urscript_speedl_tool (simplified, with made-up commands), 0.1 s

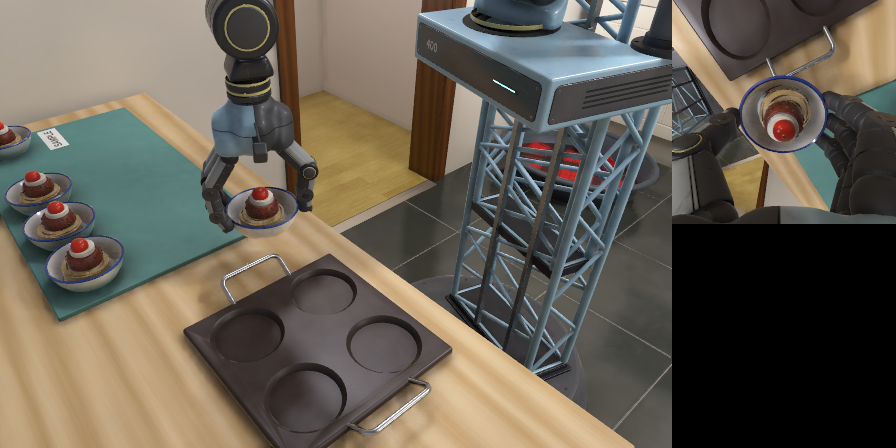R -119 463 692, 0 100 0, -98 0 -18, 105, tips 0 -67 176, 30 54 178, 0 62 178, -30 54 178. Base. Camera 552, 0 59 81, 100 1 0

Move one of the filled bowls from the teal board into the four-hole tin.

speedl(in_tool([0.219, -0.151, 0.019, -0.04, -0.01, -0.04]), a=5)
rq_move(103)
set_thumb([0.000, 0.000, 0.000])
set_index([0.000, 0.000, 0.000])
set_middle([0.000, 0.000, 0.000])
set_ring([0.000, 0.000, 0.000])
set_base([0.000, 0.000, 0.00])
